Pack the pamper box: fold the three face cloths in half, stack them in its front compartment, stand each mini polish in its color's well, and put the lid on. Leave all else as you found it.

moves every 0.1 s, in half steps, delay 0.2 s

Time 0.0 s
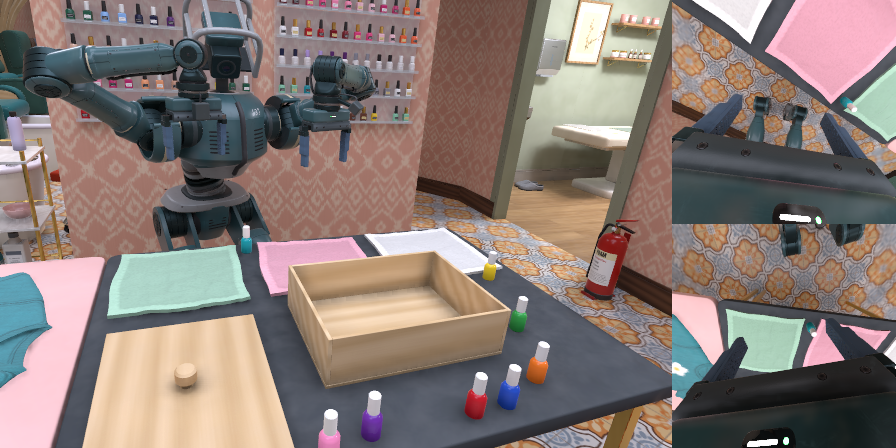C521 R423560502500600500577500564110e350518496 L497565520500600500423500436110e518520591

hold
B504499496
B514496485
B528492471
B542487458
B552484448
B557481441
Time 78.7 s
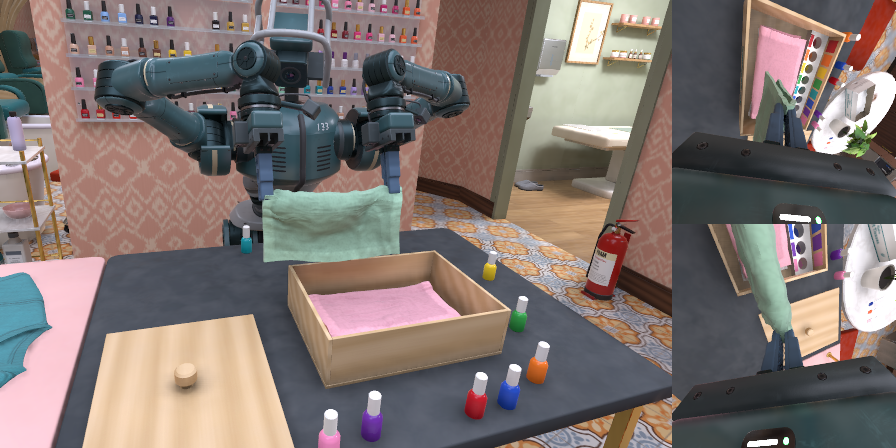C521 R477557421512593465531463412005e402521469 L530558439512593465531463412004e567520517

R561500466496500498500 L563502465496498498500
R556502463496500498500 L556502463496500498500
R551504461496500498500 L551504464496500498500
R547506465496500498500 L547506465496500498500
R543508469496500498500 L541508468496500498500
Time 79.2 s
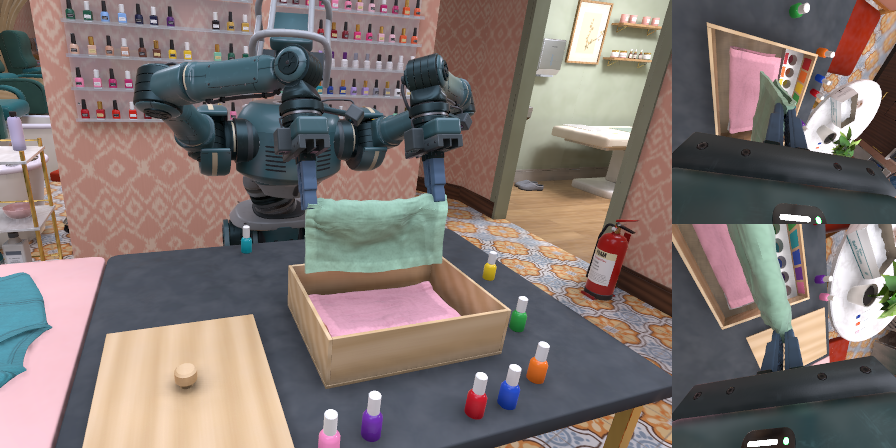C521 R494557413513592462530460414005e421522466 L548558430513592462530460414004e571524517

R532514476 L531514475
R521520481 L524520481500500500500
R512524486500500500500 L513524488
R506528492501500501500 L506528492501500501500
R504532496504500502500 L503530494503500500500
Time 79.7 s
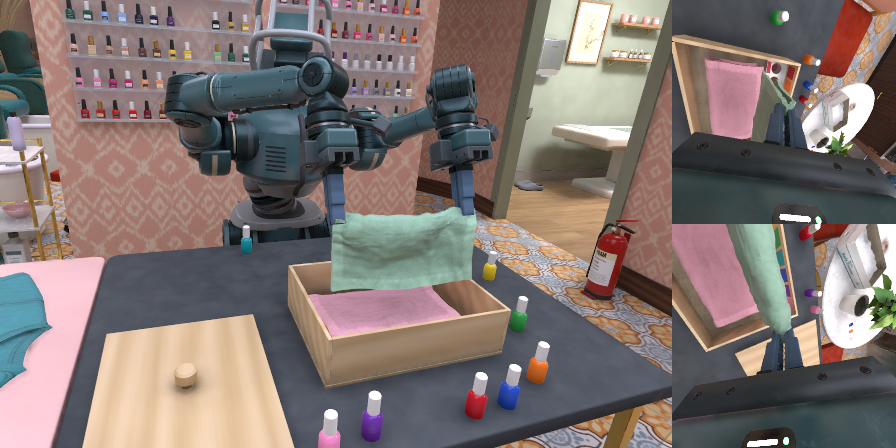C521 R504561405514591461530458414005e433525466 L558561423514591461530458414004e570528515

R503532497504500502500 L503532497504500502500
R501532499504500502500 L500532497504500502500
R500530500504502502500 L500532500504500502500
R500520500 L500518500
L500508500
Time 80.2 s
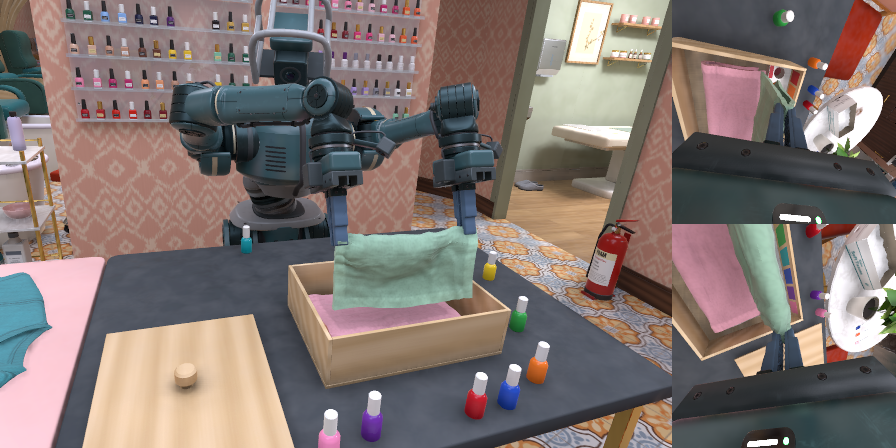C521 R505568404513592463531461413005e435529464 L559569421513592463530461413004e570531513

hold
hold
hold
hold
hold
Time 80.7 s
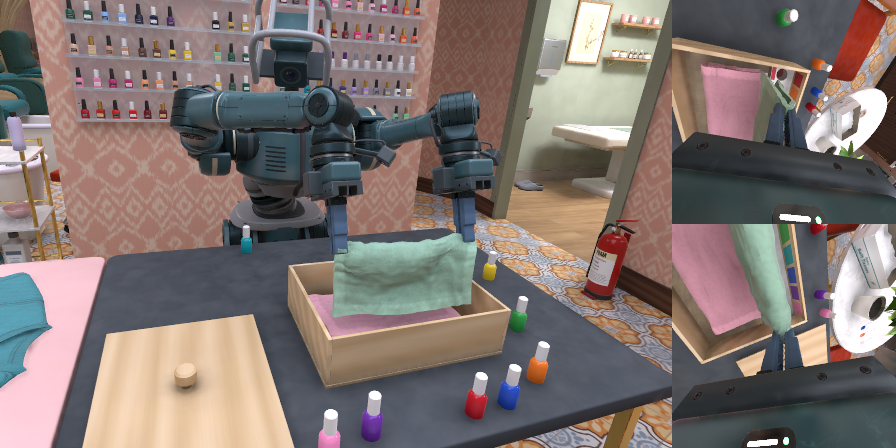C521 R505571404512593464530462412005e436530464 L559572421512593464530462412004e570532513

hold
hold
hold
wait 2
R500516500504500502500 L499516501504500502500
R499532501507500502500 L500530503506500503500
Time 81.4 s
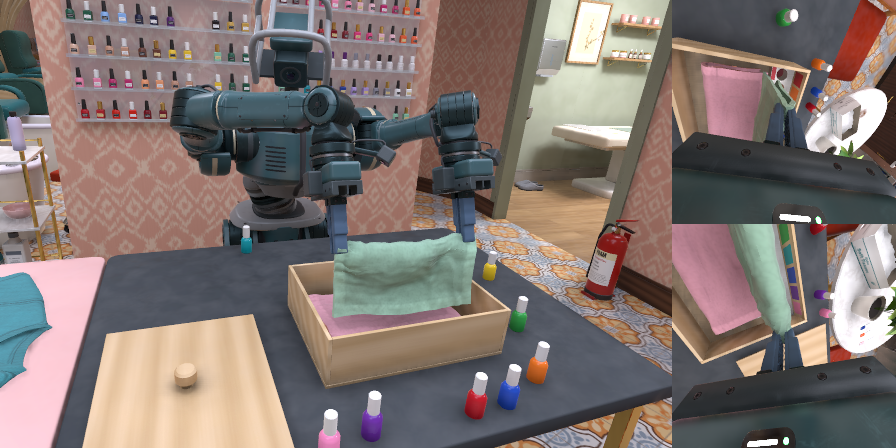C521 R505571404512593464530462412005e436530464 L559572421512593464530462412004e570532513

R500538503507500502500 L500536503507500502500
R498532504506500503500 L500530503506500503500
R498526507504500502500 L497528506506500503500
R495524510504500502500e494502497 L498524510504500502500
R494520514506500500500e490498498 L495520515506500500500
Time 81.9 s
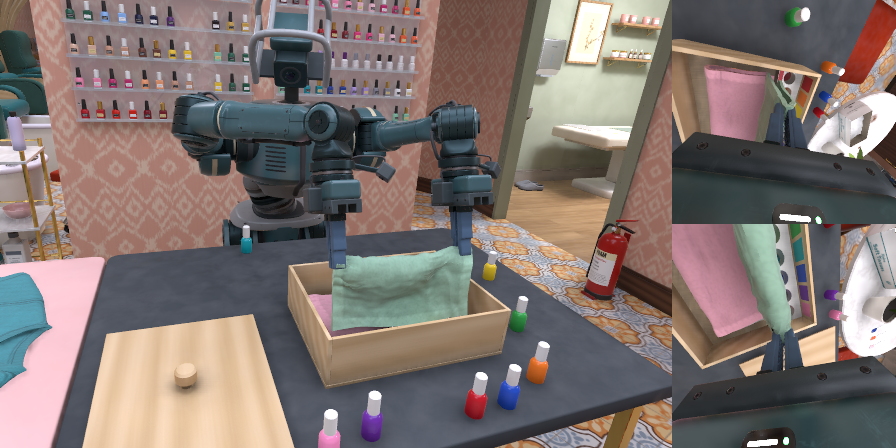C521 R505578405511594469531467411005e437533463 L558579422510595469531467411004e570535511

R493518520507500502500 L493518520
R492516524 L493516522504500502500
R492518527506500503500 L493516525506500503500
R490516525506500503500 L490516525507500502500
R492520524507500502500 L490520525507500502500
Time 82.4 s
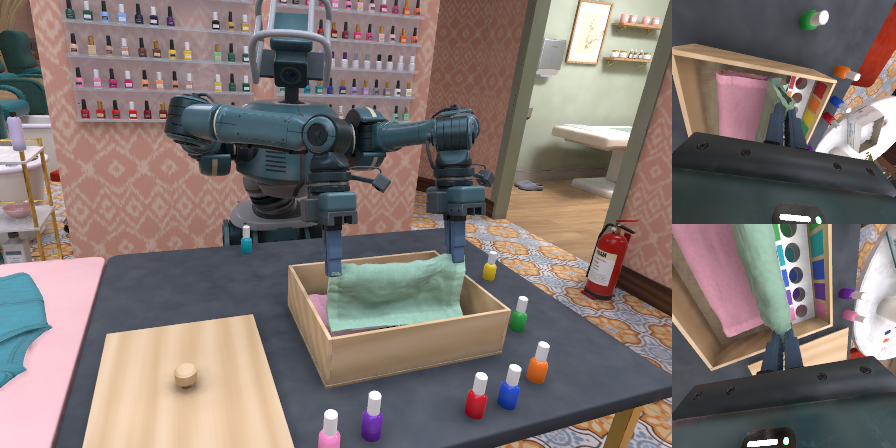C521 R503583409510596473532471410005e434534462 L557584427509596473531471410004e573537513

R492522524506500500500 L492522524
R492522524506500500500 L492522524504500502500
R492522524504500502500 L493520522506500503500
R492522524506500503500 L492522521506500503500
R492526521506500503500 L492524521506500503500
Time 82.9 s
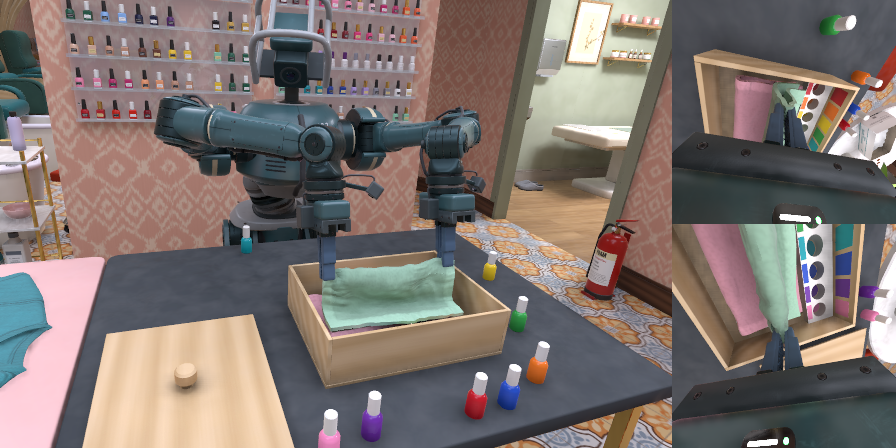C521 R501588416509597477532476408005e429535461 L555589433508597477532475408004e576538515

R492526521507500502500 L492526521507500502500
R493526520507500502500 L493526520507500502500e506504503
R493526520507500502500 L493528520507500502500e506504503
R493526520507500502500 L493526520507500502500e505502506
R493526520507500502500 L493526520507500502500e507510505
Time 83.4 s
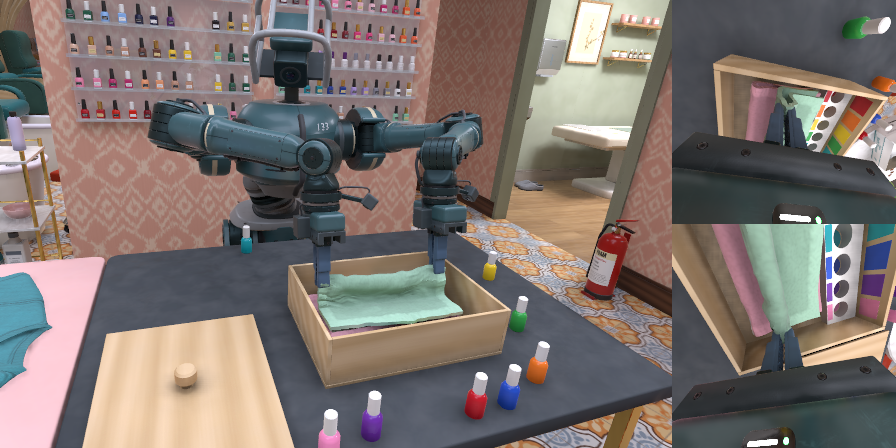C521 R499595421506598482533481407005e427536461 L553595438506598482532481407004e579540517

R493526520506500503500 L493524520506500503500e508508506
R493524520506500503500 L493524520506500503500e508508506
R493524520 L495524518504500502500
R494522517504502502500 L494520517506500500500
R495514510 L497514511
